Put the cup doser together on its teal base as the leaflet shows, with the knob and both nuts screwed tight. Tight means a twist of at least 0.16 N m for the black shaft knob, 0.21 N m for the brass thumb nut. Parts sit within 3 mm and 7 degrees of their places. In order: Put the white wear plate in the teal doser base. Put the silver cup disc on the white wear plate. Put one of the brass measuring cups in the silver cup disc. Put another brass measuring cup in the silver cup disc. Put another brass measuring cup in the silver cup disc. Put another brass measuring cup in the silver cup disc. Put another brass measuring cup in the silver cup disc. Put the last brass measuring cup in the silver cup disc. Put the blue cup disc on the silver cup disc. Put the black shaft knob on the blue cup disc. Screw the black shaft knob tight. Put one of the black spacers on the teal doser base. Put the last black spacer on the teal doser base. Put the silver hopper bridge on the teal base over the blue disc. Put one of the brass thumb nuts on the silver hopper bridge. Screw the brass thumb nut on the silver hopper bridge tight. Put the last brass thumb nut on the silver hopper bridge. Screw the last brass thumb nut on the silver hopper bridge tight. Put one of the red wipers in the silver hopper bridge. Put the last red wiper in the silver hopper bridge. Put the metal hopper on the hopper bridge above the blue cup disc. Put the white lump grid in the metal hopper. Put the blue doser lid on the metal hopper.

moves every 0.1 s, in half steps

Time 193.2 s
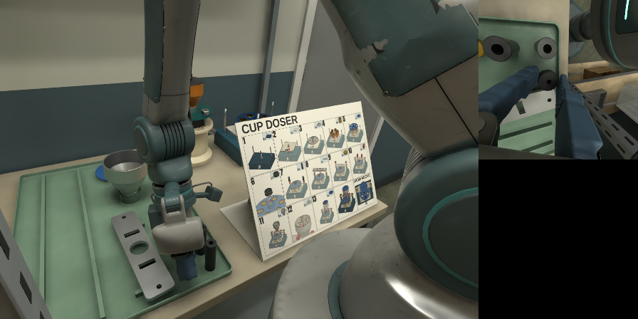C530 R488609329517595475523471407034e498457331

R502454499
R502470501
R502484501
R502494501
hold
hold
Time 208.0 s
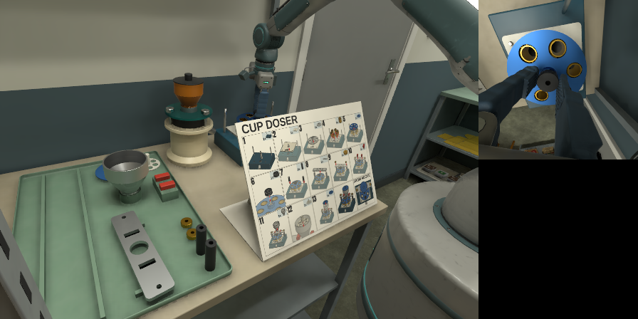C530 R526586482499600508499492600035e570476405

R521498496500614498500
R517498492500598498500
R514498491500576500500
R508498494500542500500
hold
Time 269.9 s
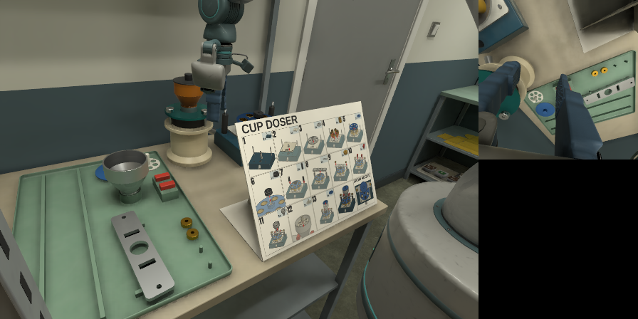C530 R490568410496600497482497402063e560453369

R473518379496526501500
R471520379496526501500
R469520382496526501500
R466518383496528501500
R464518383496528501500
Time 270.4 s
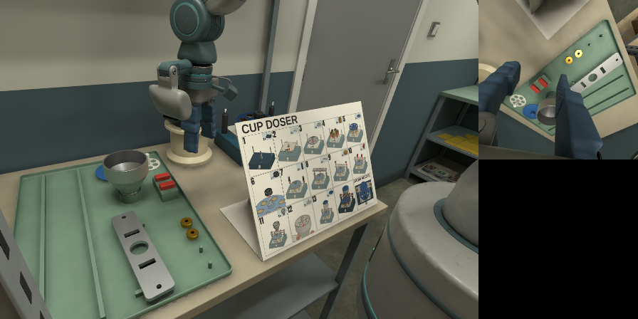C530 R481574378495600497458495409063e555451355

R461520384494526502500
R457520385495526503500
R451518388497528502500
R449520388497528502500
R449524389497528502500
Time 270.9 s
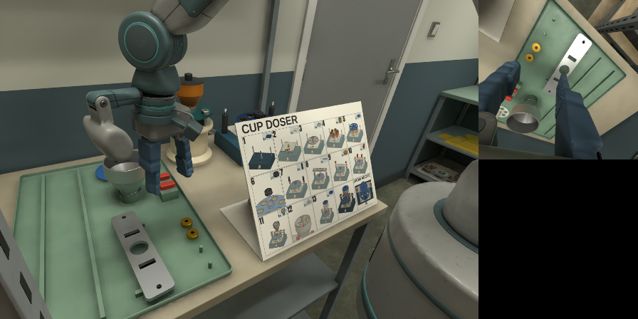C530 R468580348494600495437492423063e547455342

R454536399494528502500
R467562428494528502500
R482588462496526501500
R494588486496520502500
R498572496497514503500
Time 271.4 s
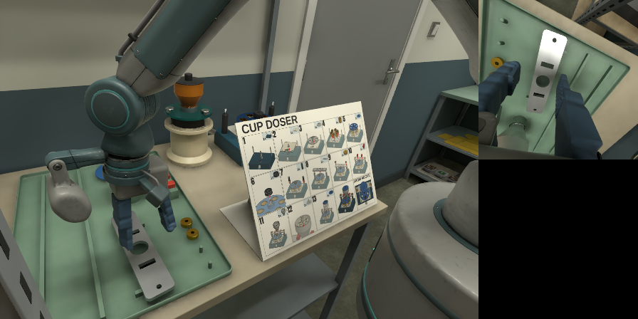C530 R461599335492600494421490439063e535467335

R500548500
R501528498
R501510498
R502502501
hold
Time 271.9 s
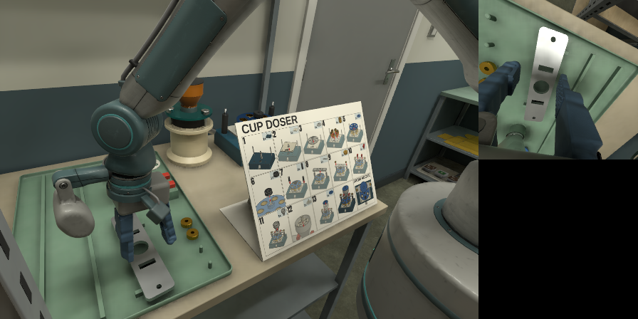C530 R461605335491599494420489441063e532471335

hold
hold
hold
hold
hold
R503496500
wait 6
R503510500
R500526500
R498540499
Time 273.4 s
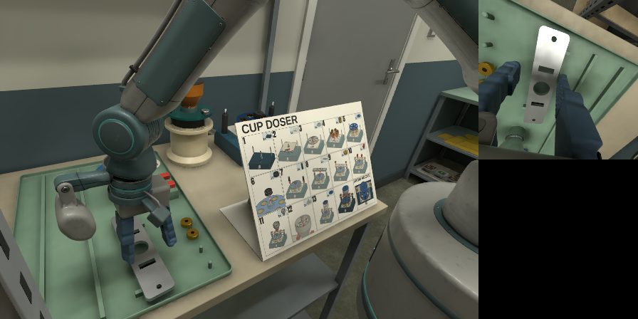C530 R461608335491599494420489441063e531473335

R498544496
R501536496
R501522498
R500508500
hold
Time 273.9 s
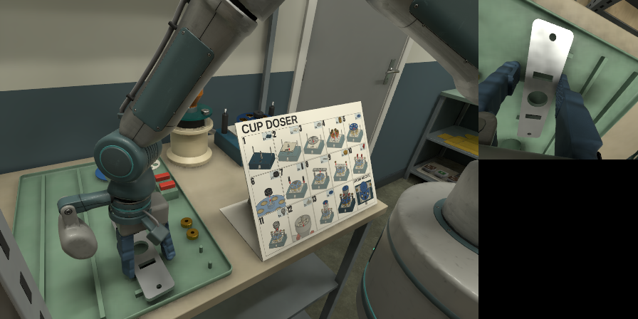C530 R460616334491599494420489441063e527479335

hold
R503496500500500500460
R503496500500500500460
R503496500500500500460
R503498500500500500460
R503498500500500500490
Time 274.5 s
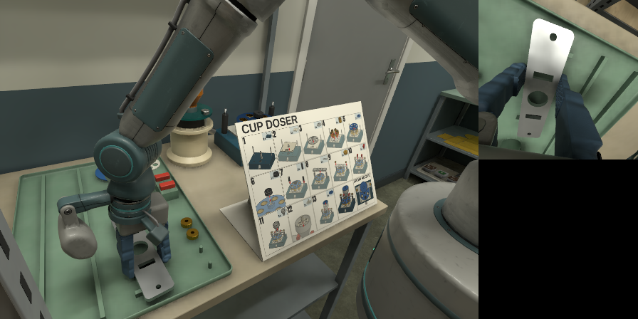C530 R460616334491599494420489441053e527479335

R503498500500500500490
R503494500500500500490
R503482500
R503466500
R503450500
R503440500
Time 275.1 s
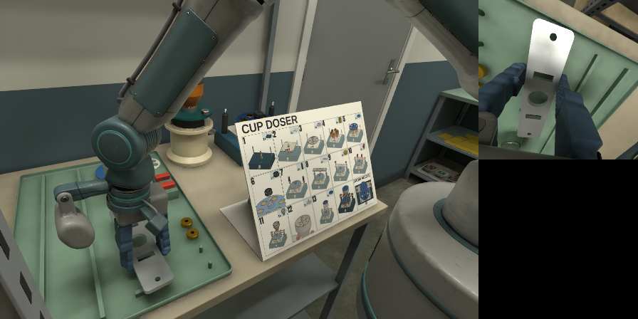C530 R460609334491599493420489441053e529475335

R503450500
R503466500
hold
R500492500
R503496500
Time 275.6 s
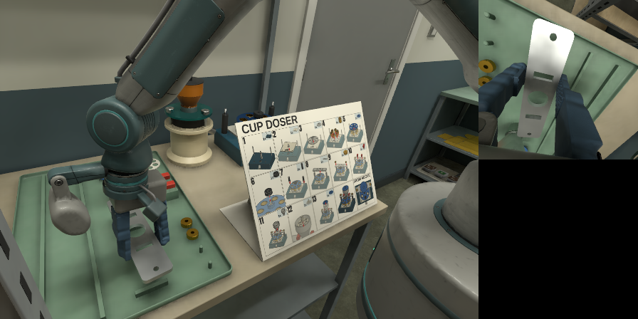C530 R460604334492599493420489441053e532471335

hold
R503492500
R503478500500494500500
R503458500502486501500
R503424500503472500500
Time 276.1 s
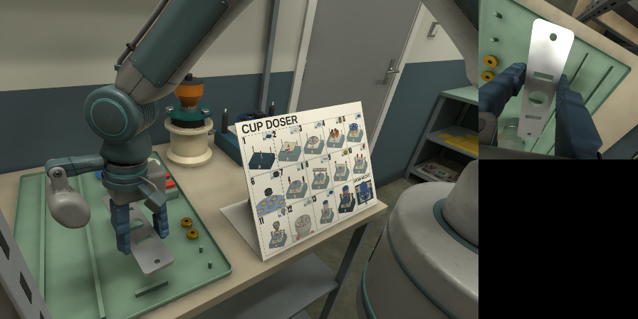C530 R460598334492599493425489435053e534469335

R503392500504458498500
R503372500504450498500
R504368502503448497500
R506366505502444499500
R510370517502440499500
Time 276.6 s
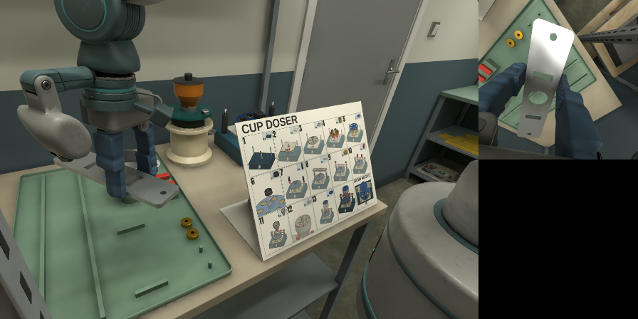C530 R461566335496600492463492407053e545456335

R522380543501434497500
R535400568501432497500
R547432595500434498500
R554458611500438498500
R556478617500446498500
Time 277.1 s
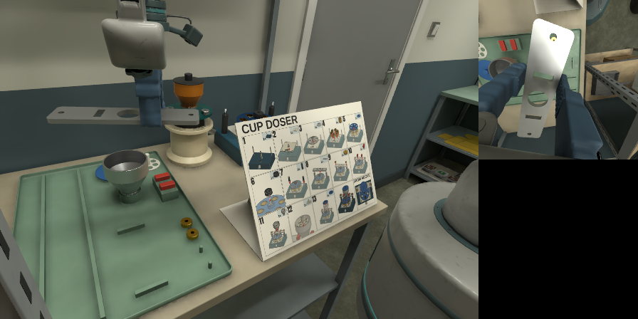C530 R471547357502600491522491403053e556448343

R557488617500452498500
R559490619500460500500
R559490619500466500500
R559490618500474500500
R558492618501480498500
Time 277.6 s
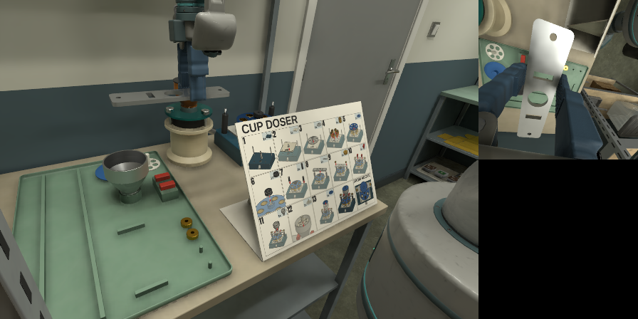C530 R486545389505599491551489415053e562446355

R556490618503488499500
R556490618
R557490618502498501500
R558492619
R557490620
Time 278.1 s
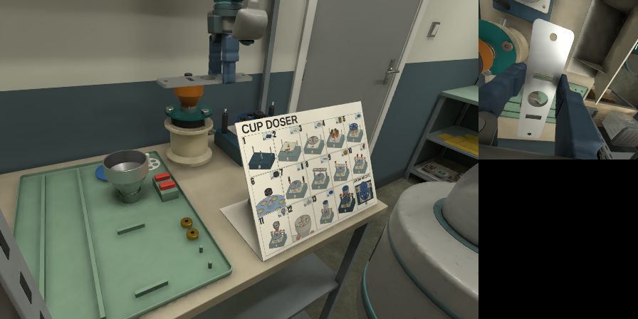C530 R502544424506599491555489417053e567449371

R555490619
R556490617
R556492617
R556492617
R556492617
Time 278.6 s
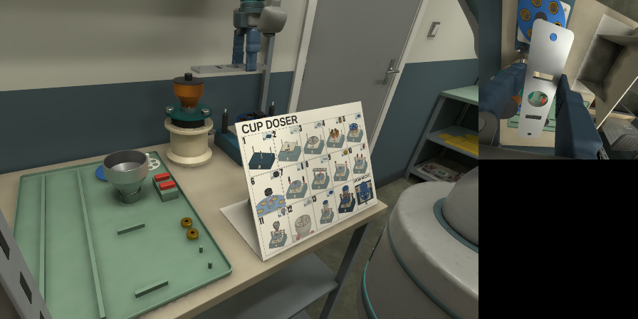C530 R515542452506599491555489417053e570455384

R557490617
R557492617
R555502616
R552520609
R542556588
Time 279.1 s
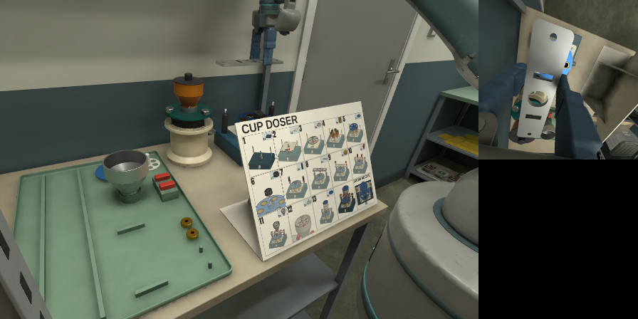C530 R530547484506599491555489417053e573476407

R529592560
R514612529
R504614505
R501600496
R499580494
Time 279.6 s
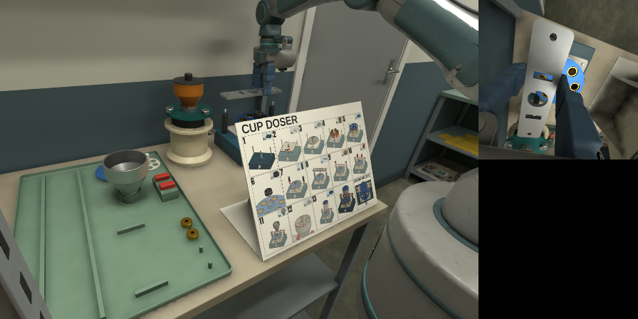C530 R532575489506599492555490417053e571486412

R498552496
R501530496
R499510497
hold
hold
hold
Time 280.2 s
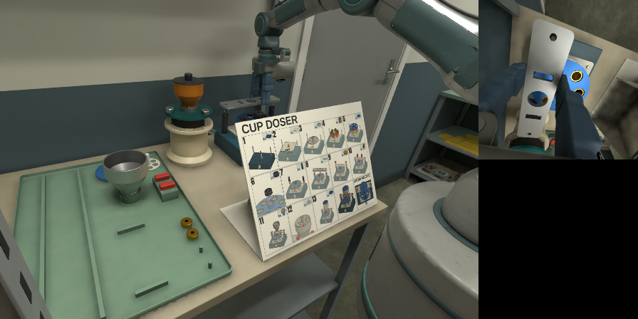C530 R532579488506599492555490417053e571488413

R502496497
hold
hold
hold
R499496497499500502500
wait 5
R501496496
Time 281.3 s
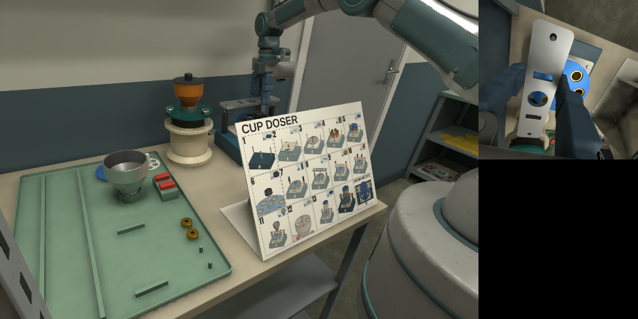C530 R532579488505599491555490417053e571488413

hold
hold
R501496496
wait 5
R499502497
R499508497
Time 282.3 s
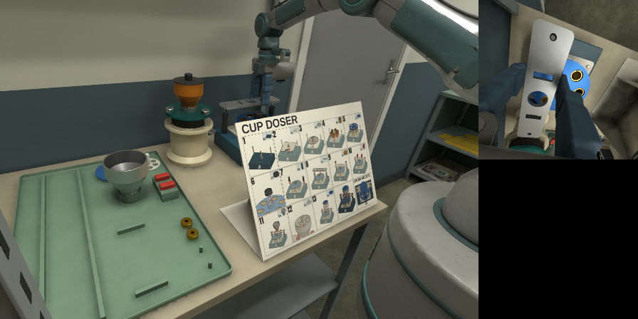C530 R531580488505599491555490417053e571488413

R501510496
R502508497
hold
R501498498
hold
hold
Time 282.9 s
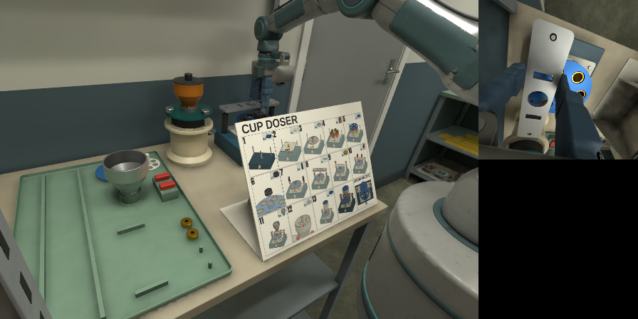C530 R531582488505599491555490417053e571489413

R499506497
R499514497
R501516496
R502510497
R502504497
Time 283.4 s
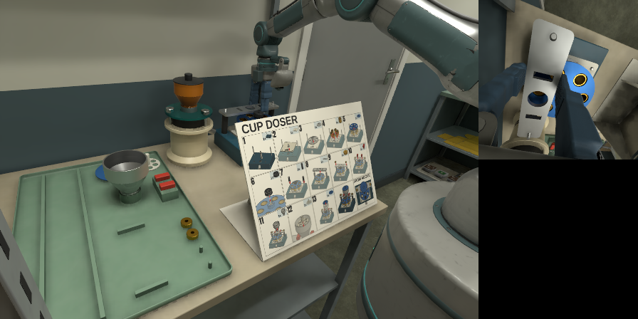C530 R531586488506599491555490417053e570491414

hold
hold
R499498497500500500515
R499496497500500500508
hold
hold
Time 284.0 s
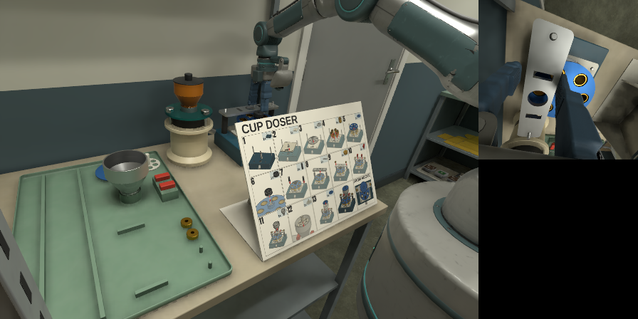C530 R531586488506599491555490417061e570491414

hold
hold
R502482497
R502464494
R497440483500494500500
R489428466502486501476
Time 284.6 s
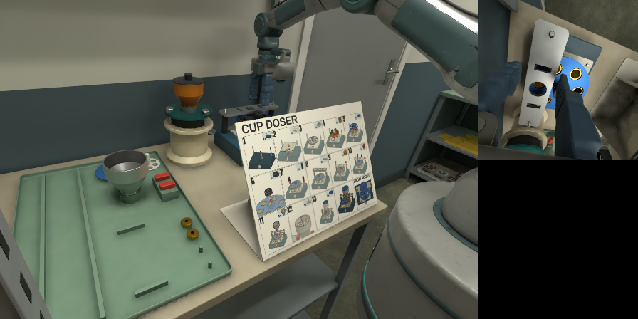C530 R531578486506599491558490419061e571487412

R473444433501468503500
R457472399499452504500
R451490382499446504500
R450490382500444506500
R453490382499444506500
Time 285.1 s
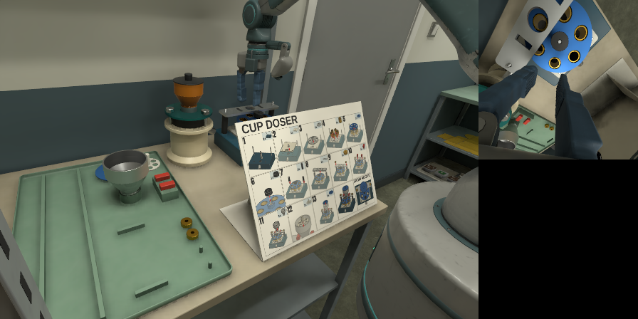C530 R519572460504600495587493452037e568467396

R452490381499444506500
R451490381498444505500
R451490384499444504500
R453490384499446504500
R451490384499446504500
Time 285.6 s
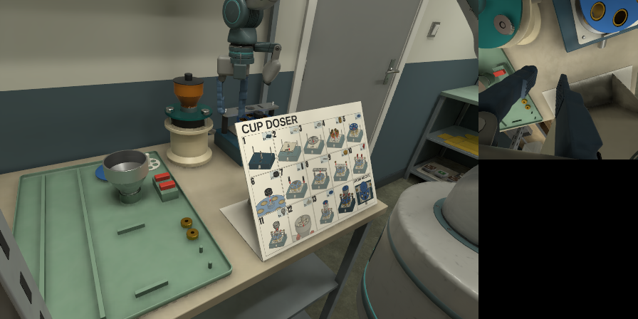C530 R504570426503600497600497506037e564454375

R452490384498444504500
R453490383500444504500
R453490384499444504500
R454490383501444504500
R454490385500444504500
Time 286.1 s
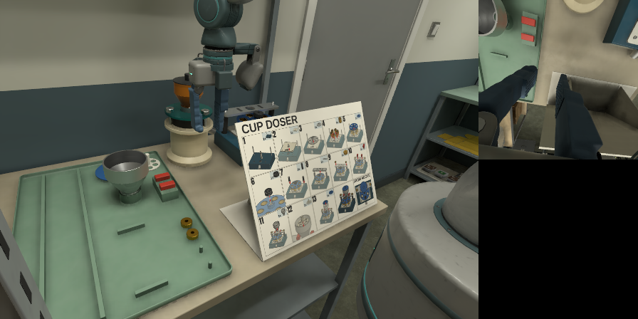C530 R492568398501600499586499551037e561450362

R454494385501446503500
R454512389501448503500
R459538399499452502500
R472574426499464501500
R484602459500478503500
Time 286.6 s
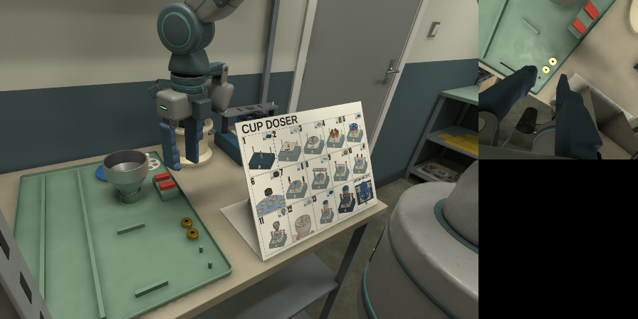C530 R482579373501600501558499581037e553452351

R495616484
R502612496
R506596501
R504576502
R503550501
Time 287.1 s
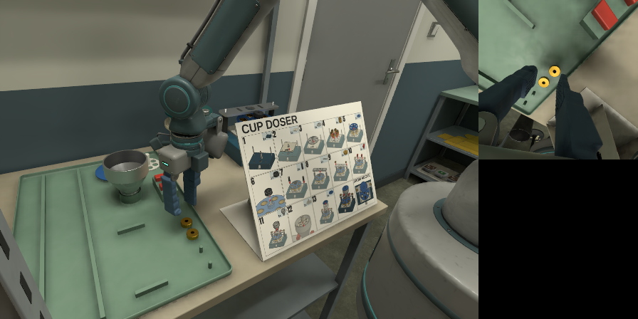C530 R481605372500600500556500583037e540466354

R503530501
R503512501
R503502501500500500500
hold
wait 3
R504496502
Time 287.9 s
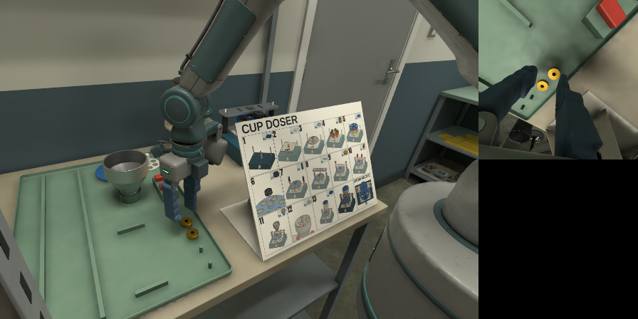C530 R481608372500600500557500582037e538468354

hold
hold
hold
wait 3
R498510489
R492522481
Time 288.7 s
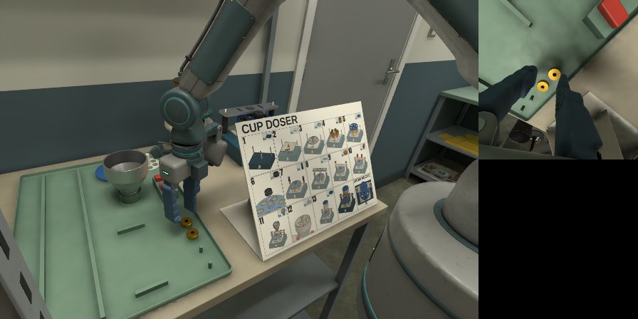C530 R481610371500600500557500582037e537469354

R491528480
R491524484
R498520489
R499516496
R496508501
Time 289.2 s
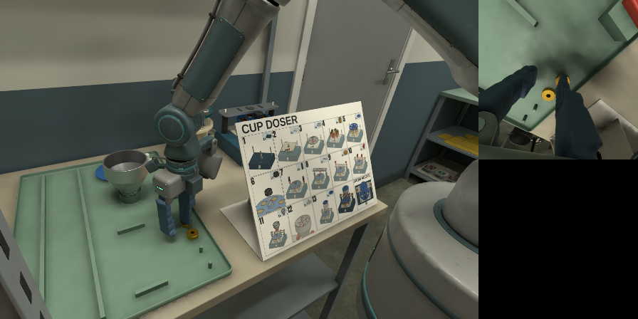C530 R479615368500600500557500582037e533474353

R488502503
R483502504
R485502503
hold
R498500501
